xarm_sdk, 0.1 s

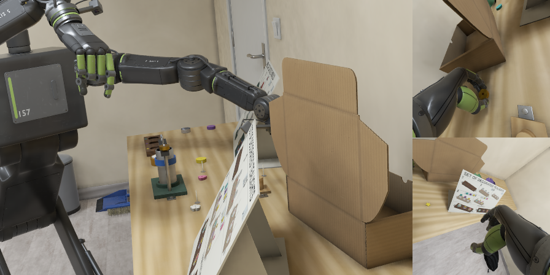R 583 -58 351, -1 -11 -99, 97 22 -3, 39, tips 15 10 125, 15 83 125, 6 44 74, -10 41 66, -22 39 59. L 689 411 17, 1 0 -100, -100 -1 -1, 21, tips 15 -27 124, 24 -62 125, 6 -63 125, -10 -40 59, -21 -40 54. Base. Camera 1622 -567 525, -77 58 -25, 62 78 -10
right.set_servo_cartesian([583.5, -58.0, 350.9, -178.2, 5.8, 102.9])
right.set_gripper_position(344)
right.move_thumb(15.0, 9.7, 124.7)
right.move_index(14.9, 83.3, 125.4)
right.move_middle(6.2, 43.8, 74.1)
right.move_ring(-9.8, 40.6, 65.9)
right.move_little(-21.7, 39.4, 59.4)
left.set_servo_cartesian([689.3, 410.7, 17.2, -179.7, 0.0, -89.6])
left.set_gripper_position(182)
left.move_thumb(14.8, -26.9, 124.0)
left.move_index(24.3, -62.3, 125.3)
left.move_middle(6.4, -62.6, 124.7)
left.move_ring(-9.8, -40.0, 59.4)
left.move_little(-21.2, -39.6, 53.6)
base.move(0.0, 0.0, 0.0)

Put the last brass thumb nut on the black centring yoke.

right.set_servo_cartesian([583.5, -58.1, 350.9, -178.2, 5.7, 102.9])
right.set_gripper_position(346)
right.move_thumb(14.8, 9.6, 124.8)
right.move_index(15.0, 83.8, 125.4)
right.move_middle(6.3, 43.9, 74.2)
right.move_ring(-9.8, 40.5, 65.7)
right.move_little(-21.3, 39.4, 58.8)
left.set_servo_cartesian([688.2, 409.8, 37.2, -179.7, 0.0, -89.1])
left.set_gripper_position(53)
left.move_thumb(15.8, -36.9, 122.0)
left.move_index(23.3, -56.3, 124.3)
left.move_middle(6.3, -60.1, 123.8)
left.move_ring(-9.8, -41.0, 57.4)
left.move_little(-21.2, -40.6, 51.6)
base.move(0.0, 0.2, 0.0)
